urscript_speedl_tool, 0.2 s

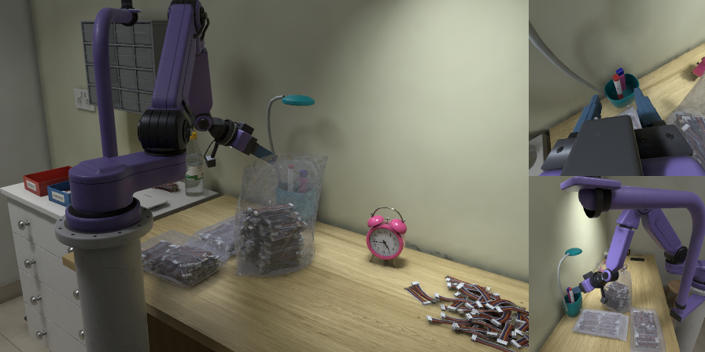R 4 350 1302, 74 54 40, 47 0 -88, 60. Camera 564, 0 30 95, 100 0 0

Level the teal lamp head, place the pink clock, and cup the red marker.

halt
